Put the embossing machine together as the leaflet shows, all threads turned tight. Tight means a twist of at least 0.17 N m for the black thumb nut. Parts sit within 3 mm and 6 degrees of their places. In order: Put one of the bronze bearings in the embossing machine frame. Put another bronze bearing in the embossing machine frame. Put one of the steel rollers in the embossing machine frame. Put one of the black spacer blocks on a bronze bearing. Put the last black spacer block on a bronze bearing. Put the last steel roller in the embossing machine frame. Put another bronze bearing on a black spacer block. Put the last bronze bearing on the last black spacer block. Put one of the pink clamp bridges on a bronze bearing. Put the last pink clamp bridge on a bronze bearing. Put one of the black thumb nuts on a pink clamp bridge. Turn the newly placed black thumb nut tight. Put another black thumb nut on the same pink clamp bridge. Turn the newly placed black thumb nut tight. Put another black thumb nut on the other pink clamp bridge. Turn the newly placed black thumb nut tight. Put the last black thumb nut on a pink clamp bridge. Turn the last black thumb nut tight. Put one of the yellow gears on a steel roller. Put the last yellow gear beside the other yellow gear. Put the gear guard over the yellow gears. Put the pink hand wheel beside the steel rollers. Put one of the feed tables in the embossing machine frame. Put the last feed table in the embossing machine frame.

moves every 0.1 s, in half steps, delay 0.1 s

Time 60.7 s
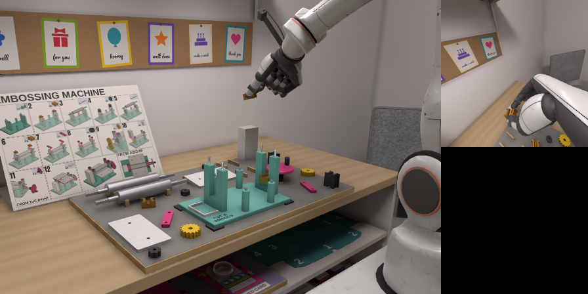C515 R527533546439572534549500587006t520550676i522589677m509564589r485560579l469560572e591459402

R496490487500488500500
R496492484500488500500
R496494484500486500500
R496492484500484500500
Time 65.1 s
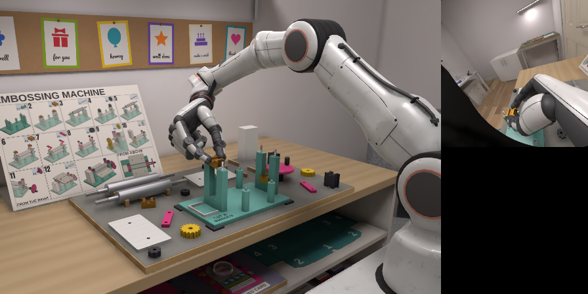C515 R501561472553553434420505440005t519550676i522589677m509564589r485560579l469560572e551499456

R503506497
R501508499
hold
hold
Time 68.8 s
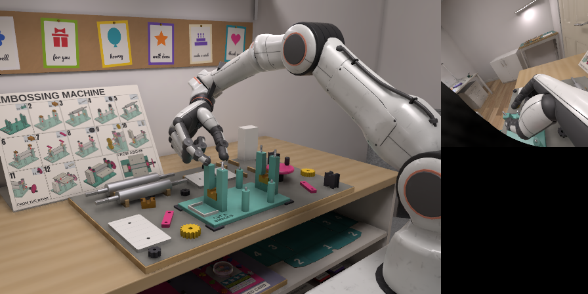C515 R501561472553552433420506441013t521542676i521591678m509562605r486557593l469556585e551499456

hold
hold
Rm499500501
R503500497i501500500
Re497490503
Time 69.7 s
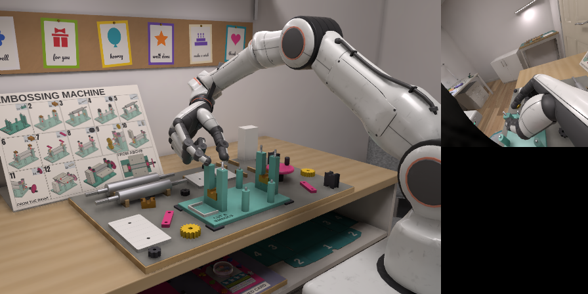C515 R501561471553551433420506441013t521542676i523591678m508562606r486557594l470556585e550496457

Re497484506
R501498499e498488504
Rm499500500e499492501
hold
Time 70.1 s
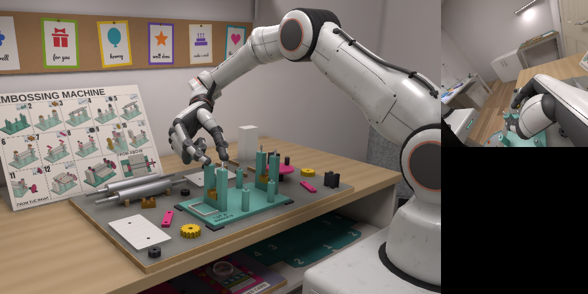C515 R501561471553551433420506441013t521542676i523591678m508562606r486557594l470556585e549493459

hold
hold
R503494500m499500500
R503484500i501500500
R501474499
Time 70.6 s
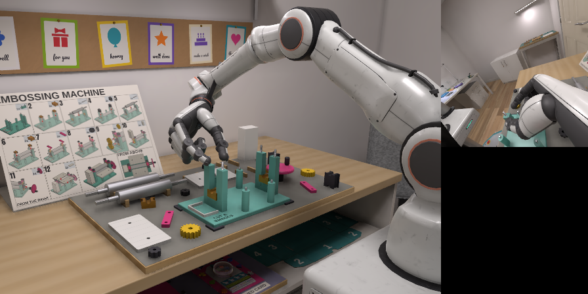C515 R501561471553552433420506441013t521542676i523591678m507562606r486557594l470556585e549492459

R501466499
R501466499i501500500m499500500
R500478500
R501492499
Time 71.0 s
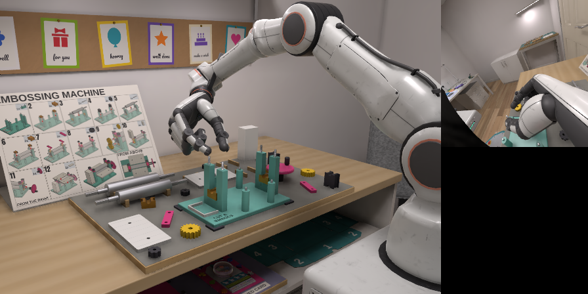C515 R501555471553552433420506441013t521542676i524591678m507562606r486557594l470556585e550490457

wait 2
Rm499500500
hold
Rt500498501i502504501m498500500
Rt500486503i502515503m498500513
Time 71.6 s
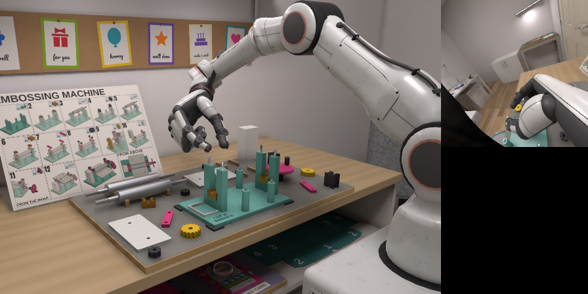C515 R501554471553552433420506441013t521542676i525590678m506562606r486557594l470556585e550489457

Rt500466503i505536503m497518547
Rt501456501i507539502m499550566
Rt501458496i509538497m499574555
Rt500473495i507525495m499567524
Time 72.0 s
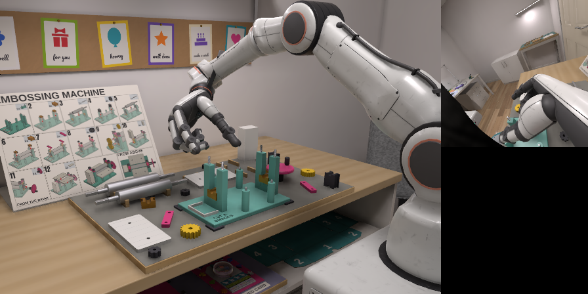C515 R501554471553552433420506441087t521503680i532630682m503593666r486557594l470556585e550489457

Ri503514496m502539505
Ri500506498m503518499
Ri498502499
R497496503503506503500t500507501i498494500m503493499
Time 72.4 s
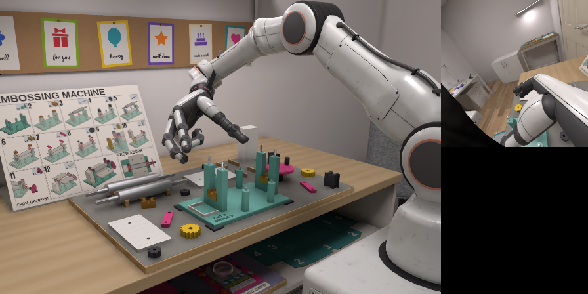C515 R501554471553552433420506441136t521484675i537647678m506648678r486557594l470556585e550489457

R484494510508514506500t500512502i499489501m501488500
R476492515513520507500t500513501i499490500m501488500
R473492515514522509500t500512500i500490499m501489500
R474492516514522509500t500510500i500490500m501488500
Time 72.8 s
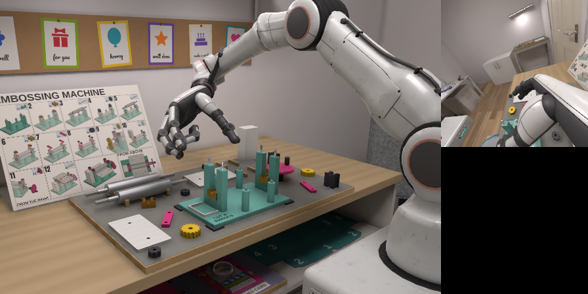C515 R496553474544558431413506450117t521497677i535635679m508636678r486557594l470556585e552487457

R473492515515522507500t500511500i499489500m501488500
R473492515518524507500t500512500i499488500m501488500
R473492515518524507500t500510500i499489500m500488500
R473492515517524506500t500510500i500489500m500488500
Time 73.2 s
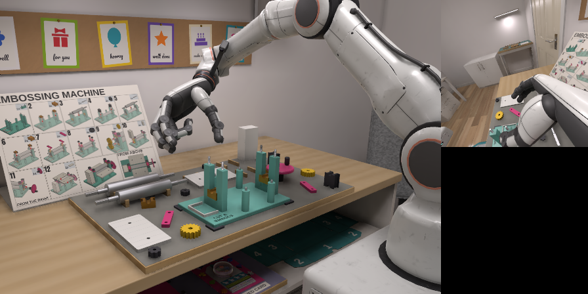C515 R489553477529567432406507466088t521511677i534621678m509621678r486557594l470556585e555482454

R471494514517524506500t500509500i500488500m500488500
R471494514517524506500t500509500i500488500m500488500
R471492514518524505500t500509500i500488500m500488500
R471494514518524505500t500510500i500489500m500489500
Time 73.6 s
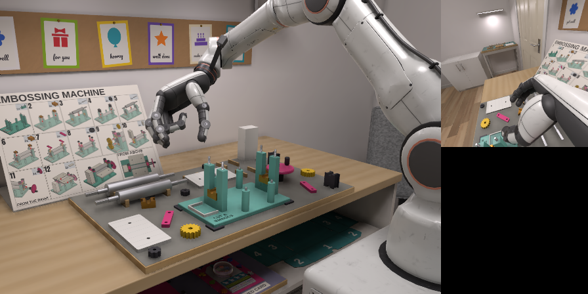C515 R481552481516575436402507484062t521522677i534606678m509605678r486557594l470556585e558475450

R471494514517522503500t500510500i500494500m500495500
R471496514518522502500t500500499i500499500m500499500
R470498512518524502500t500503499i500496499m500497499r500500499l501500499
R471500511517522500500t500502500i500498500m500499500r499500500l501500500
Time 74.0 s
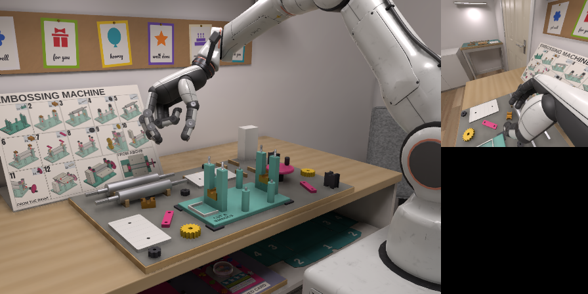C515 R474552485505583444400507501047t521530676i534599678m509598678r486557594l470556585e561470444

R471504511518522499500m500499500r500500501
R471508511518524499500t500504500r500500501
R473510509518524499500i500499500m500499500
R476514509517522498500t501508499i499496499m500496499r500501497l500500497
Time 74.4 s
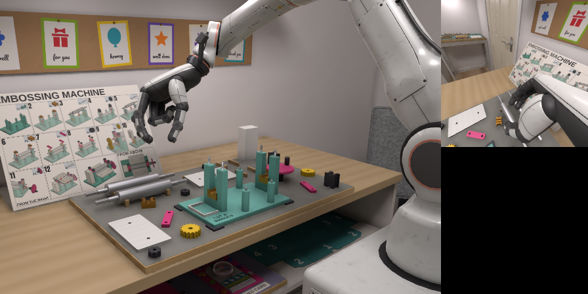C515 R466554488497589454402507519041t521534676i534596678m509597678r486557594l470556585e562465438

R474518508518522496500t500501500i500500499m500499500r500501500l500499500
R476522509518522496500i500502500m500501500l500500501
R477524508517522495500t499498501r500500502
R479526507516524493500
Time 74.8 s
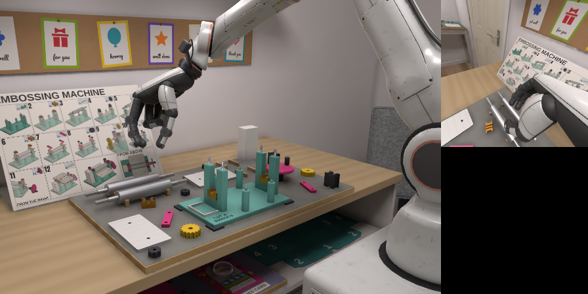C515 R460559491494594466407507536038t522536676i533596678m509596678r486558594l470555585e562462433

R480526505517522492500
R482526504519522493500
R482528504517522492500
R482528504514522492500
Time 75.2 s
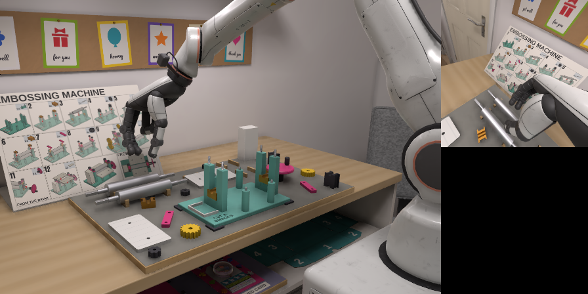C515 R455565493494597477415507552039t521536677i533597678m509596678r486557594l470555585e560461429

R482528504514520492500
R484526504514518492500
R484524504511518492500
R484524504510518490500
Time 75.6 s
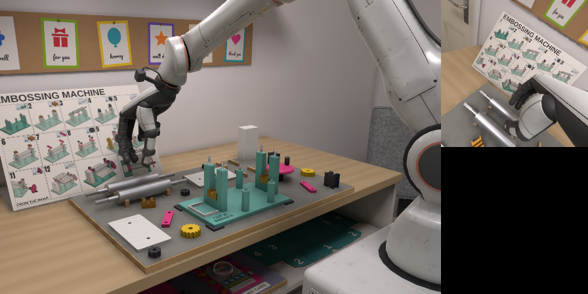C515 R451571495498599487425507565039t521536677i533597678m509596678r486557594l470556585e556462427

R484526504512518489500
R486526505511516492500
R490530504509512495500
R496528501506508494500
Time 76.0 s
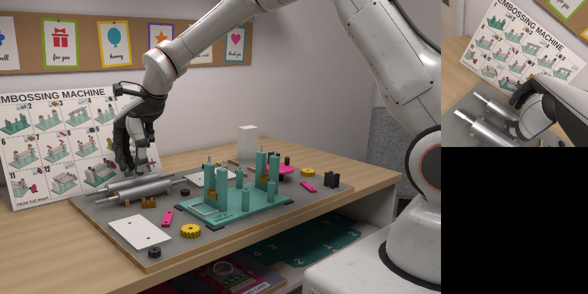C515 R448577496503600493434507575039t521536677i533597678m509596678r486557594l470556585e550465427

hold
hold
hold
hold
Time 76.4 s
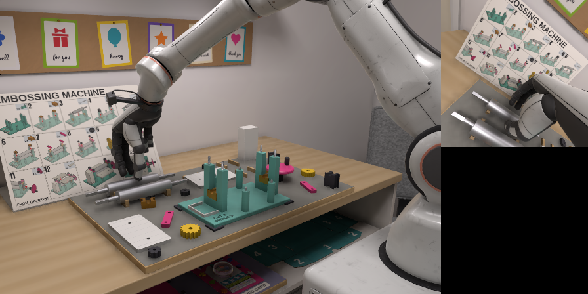C515 R447580497505600495436507577039t521536677i533597678m509596678r486557594l470556585e547467427

hold
hold
R504498502
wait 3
R501516499504500504500
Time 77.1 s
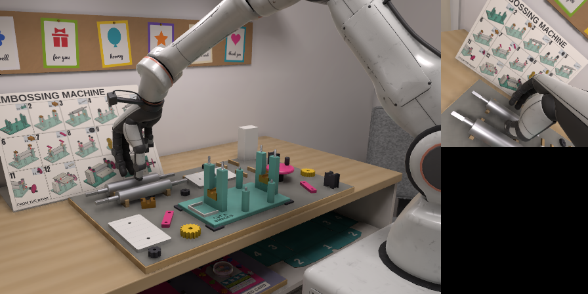C515 R448580497505600495436507577039t521536677i533597678m509596678r486557594l470556585e547467427

R501536499507500507500
R503540497506500506500
R503532497
R503518497
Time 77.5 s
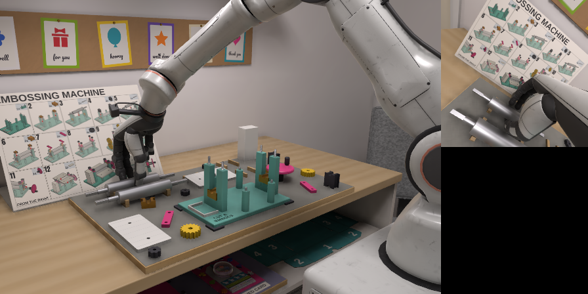C515 R447586497502600498436502577039t521536677i533597678m509596678r486557594l470556585e547468427

hold
hold
Rt500504500i500497500m500498500
Rt500506500i500495500m500496500
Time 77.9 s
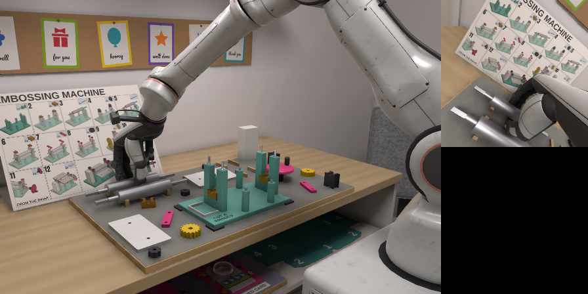C515 R447589496501600499436502577039t521537677i533597678m509596678r486557594l470556585e546469427

Rt500506500i500495500m500496500
Rt500505500i500495500m500496500
Rt500500499i500495500m500496500
Ri500495500m500496500
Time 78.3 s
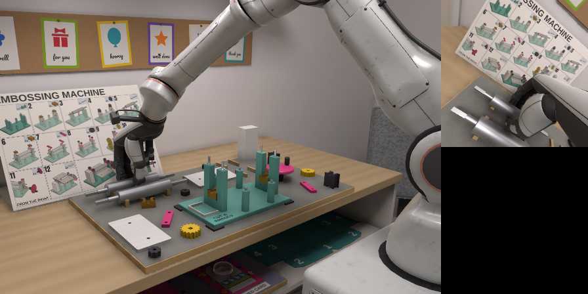C515 R447589496501600499436502577028t521542677i534591678m509592678r486557594l470556585e546469427

Rt500502499i500499499m500501500
R503498500t501515497i499496498m500497498r500500498l500500498
Rt503527493i499491497m499491496r500500496l501500496
Rt503533489i498486496m499487495r500500496
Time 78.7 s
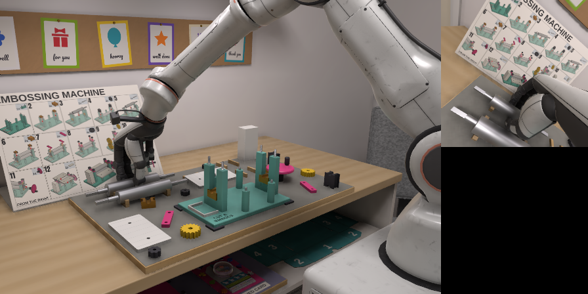C515 R447589496501600499436502577025t521543676i533589678m509590677r486557593l470556584e546469427

Rt503530490i498485496m499487495r500500496l501501496
Ri497484495m500486495r500500496l501501496
Rr500500496
Ri498485495r500501496l501501497
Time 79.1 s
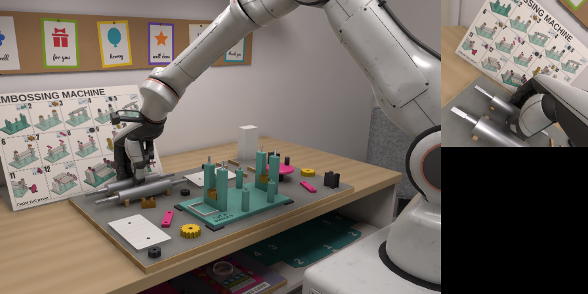C515 R447589497501600499436502577023t521545676i533589678m509590677r486557588l470557579e546469428

Rr500501496l500501497
hold
Rr499501496l500501497
R503482500
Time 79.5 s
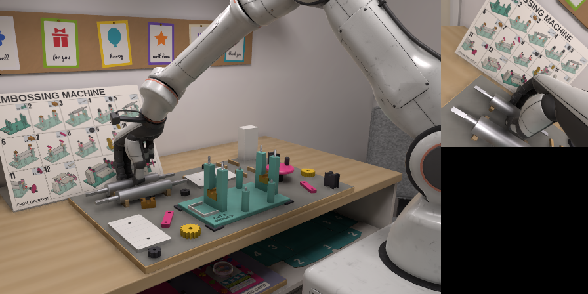C515 R447589497501600499436502577023t521545676i534589678m509589677r486558584l470558575e546469428

R501458501
R500428503500500500500r500502498l500501498
R500396500499500499500
R504384499497500497500
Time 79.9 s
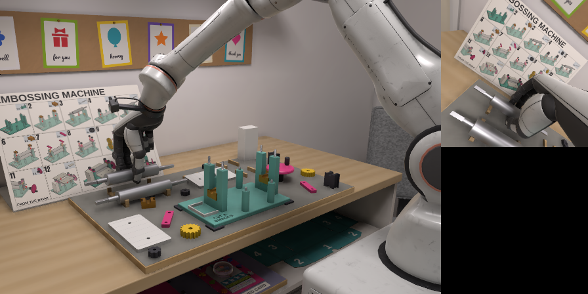C515 R447580497502600498436503577023t521545676i534589678m510590678r486560580l469559573e548467426

R510384499
R528400495496500498500
R554414490496500498500
R580434485497500497500
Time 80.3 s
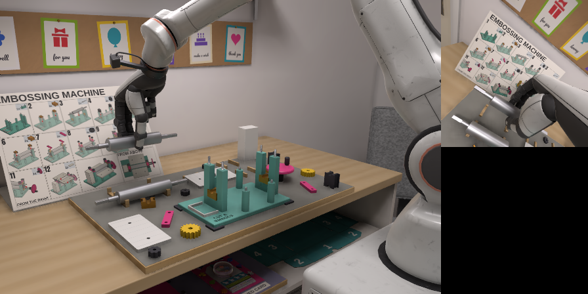C515 R451558496503600496436505577023t521545676i534589678m510590678r486560580l469559572e555461422

R592452481497500497500
R598470481494500497500
R601480481496500496500
R605486480496500496500
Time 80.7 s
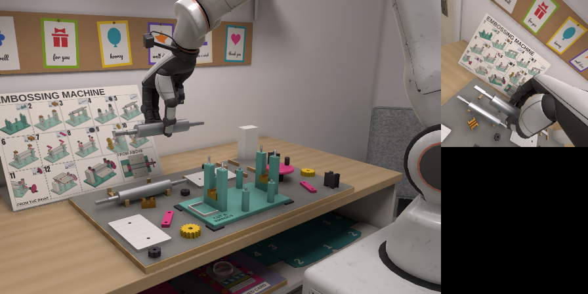C515 R471549492504600494436507577023t521545676i534589678m510590678r486560580l469559572e570453414

R602490477496500496500
R602494479494500494500
R602498479
R602500479496500496500
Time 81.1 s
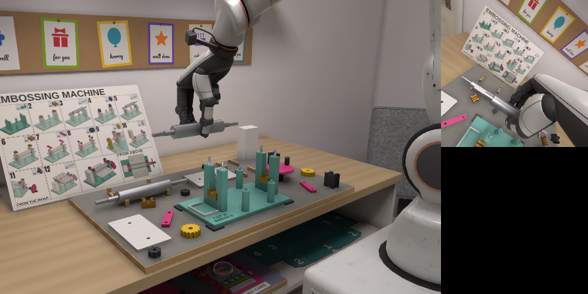C515 R494549487506599492437510577023t521545676i534589678m510590678r486560580l469559572e585448404

R602504479496500496500t504529490m499486493r499501499
R592518483496500496500
R572538486496500496500
R547548491497500494500
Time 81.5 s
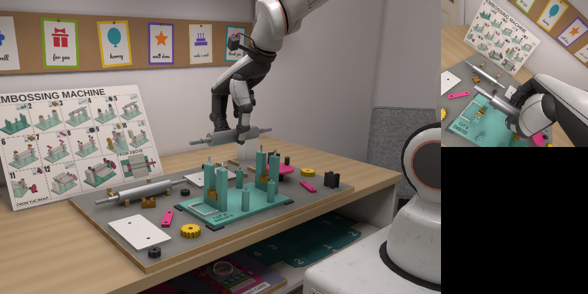C515 R515553483507599490437512576023t522545676i534589678m510589677r485561579l469559572e596448393

R521550496
R504534499
R500512500499500499500
hold
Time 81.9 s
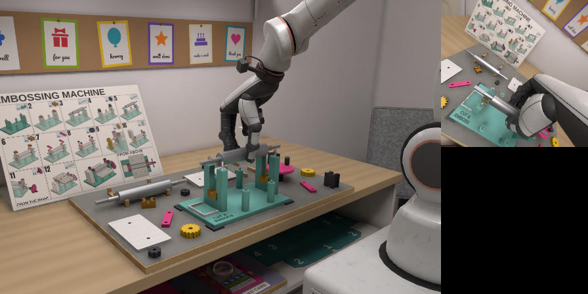C515 R519563482509599489437515576023t522545676i534589678m510590677r485561579l469559572e595448394

hold
hold
R501494499
R502498496500502500500
R502512496
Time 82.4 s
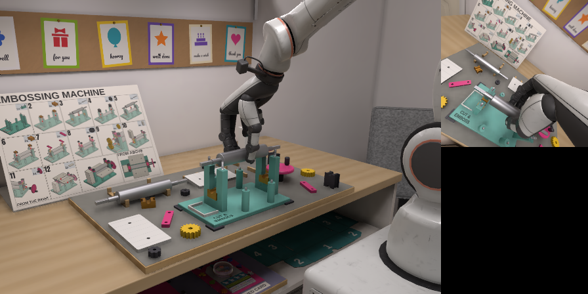C515 R519563482510599488437515576023t522545676i534589678m510590677r485561579l469559572e594448394

R501526499
R501538499
R501542499
R503542500
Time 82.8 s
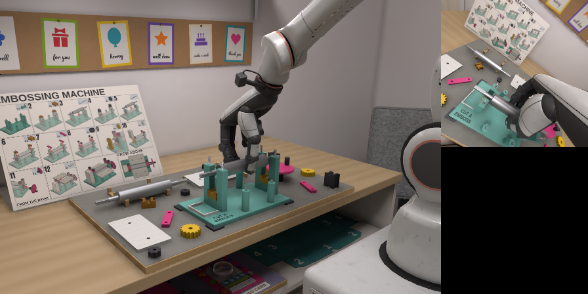C515 R519571481510599488438516577023t522545676i534589678m510590677r485561579l469559572e592448397

R503536500
R501526499
R501514499
hold
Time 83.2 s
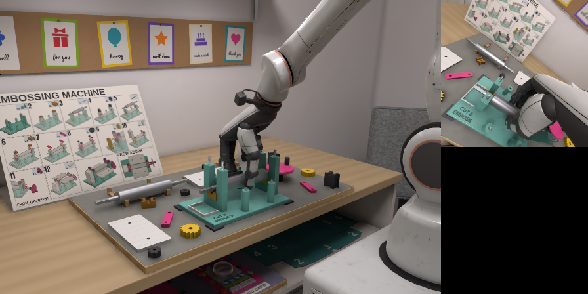C515 R519580481510599488438516577023t522545676i534589678m510590677r485561579l469559572e589448402

R503496500
hold
hold
R500492500
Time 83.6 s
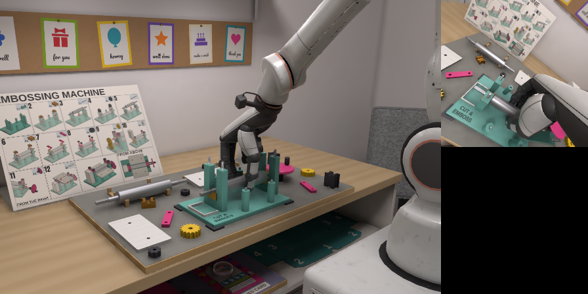C515 R519580481510599488438515577023t522545676i534589678m510590677r485561579l469559572e588448403

R501498499t502521494i498490497m499490496
R501498499t501506498i499497499m500497499
Rt500499500i500501500m500501500
Rt500499500i500501500m500501500
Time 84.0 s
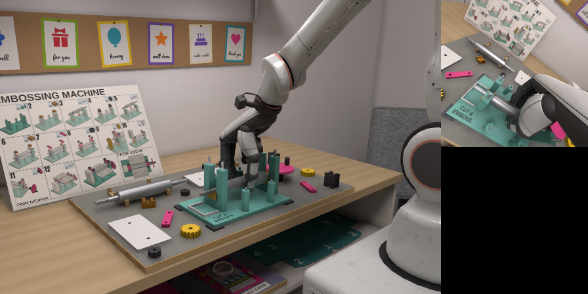C515 R519581481510599488438515577025t522544676i534590678m510590677r485561579l469559572e588448403

Rt500498500i500501500m500501500
Rt500498500i500502500m500502500
Rt500494500i500505500m500505500r500499502l500499502
Rt500494500i500506500m500506500r500498506l500498505
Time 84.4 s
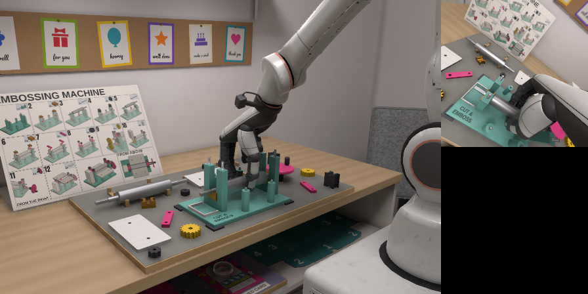C515 R519580481510599488438515577031t521541677i534592678m510593678r485561579l469559572e588448403

Rt500496500i500503500m500504500r500498505
Rm499500500r500498509l501498507
Rl501500505
Rr500499507l500501504
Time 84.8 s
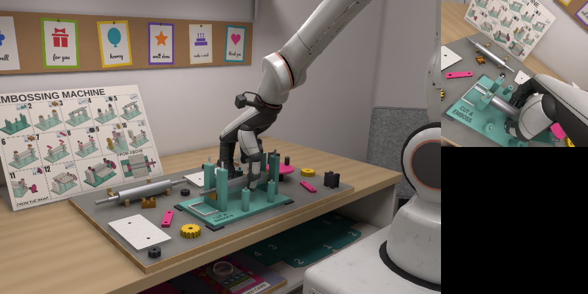C515 R519580481510599488438515577040t521536677i534597678m509597678r486558588l469557579e588448403

Rr500500503l501500502
Rr500500503l500500502
hold
Rl501499502
R500494500l501499501
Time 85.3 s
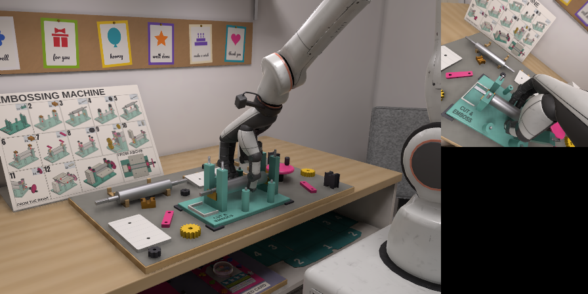C515 R519580481510599488438515577039t521536677i534596678m509596678r486557594l469557583e588448403

R500476500l501499501
R503458500t500503500i500496500m500497500
R507448502501504499500i500498500m500499500
R510446504500508500500t501508499i499496499m500497499r500500497l501500498
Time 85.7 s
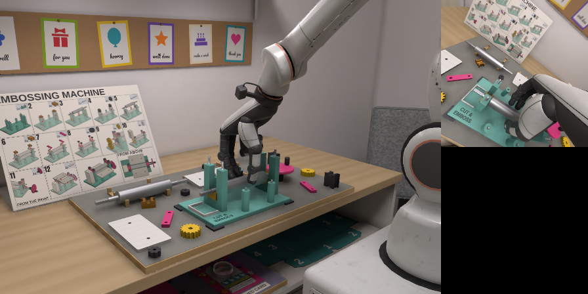C515 R519574481510599488438515577036t521537677i534595678m509595678r486557594l470556584e590448400

R517448509501514501500t500501500i500499500m501500500r500499500l500500501
R525452512501522501500t500505499i500496499m500497499r500500499l500500499
R528456512500524500500t499499501i500500501m500499501r500500501l500499502
R529456513501524499500t500503500i500499500m500499500l501500500
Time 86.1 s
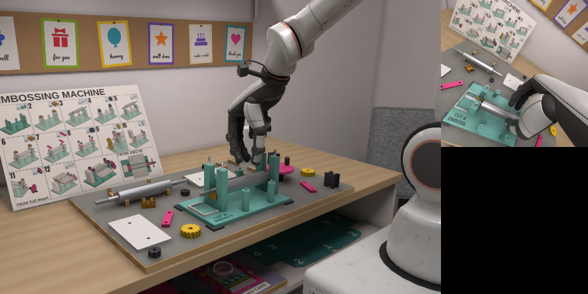C515 R523563483506599488449513585029t522542676i534591678m509593677r486557593l469556584e596448393

R531456515503526500500t500498501i500502501m500500501l501500501
R531456515503526500500i500501500
R531456515501526499500t500498500i500501500
R532458516501524499500
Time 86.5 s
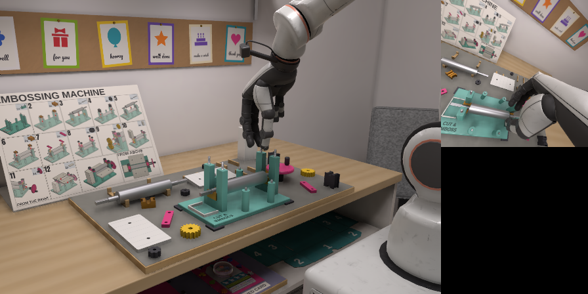C515 R529553486503599489466512593030t521541677i534593678m509593678r486557594l470556584e600448387

R535462516501524499500
R536464518501524499500
R541468519503524497500
R545472521503526497500
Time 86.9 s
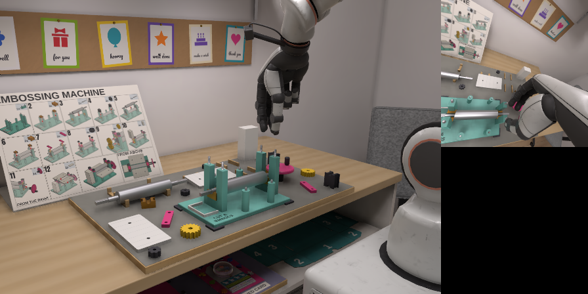C515 R537545490501599490484510598031t521541677i534593678m509593678r486557594l470556584e602449383

R545478521501526499500
R546484522501524499500
R548490524503524497500
R548496524503526497500
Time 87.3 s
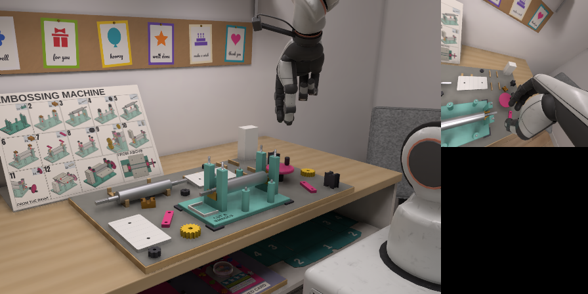C515 R547541495499600491504509600031t521541677i534593678m509593678r486557594l470556584e602449381

R549502525503526497500
R550510524503524497500
R546518522503524497500
R545522521501526499500
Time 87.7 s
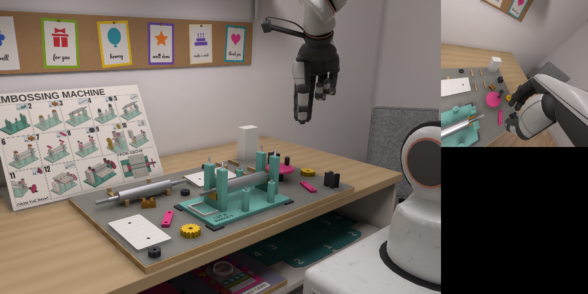C515 R557541500498600493523507597031t521541677i534593678m509593678r486557594l470556584e601449381

R542528521503526497500
R541534519503524497500
R535538516503524497500
R534538515503526497500
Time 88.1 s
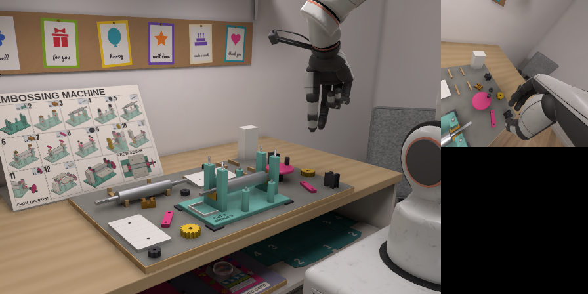C515 R566548505498600495541505591031t521541677i534593678m509593678r486557594l470556584e598448385

R531542515503526497500
R529544513503524497500
R528546512503524497500
R527546513503526497500
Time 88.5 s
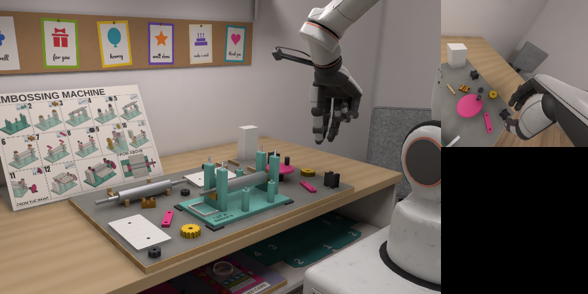C515 R573557508498600497558504582031t521541677i534593678m509593678r486557594l470556584e595448392

R525546512503526497500
R525544512503524497500
R527544510502524496500
R524544510502524496500
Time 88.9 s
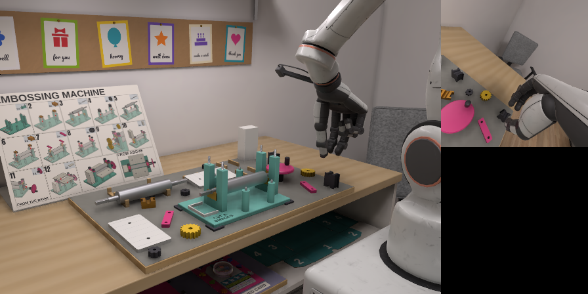C515 R579567511499600499573502569031t521541677i534593678m509593678r486557594l470556584e591448402

R517544509501518499500
R513540505501512499500
R506522500501506499500
hold
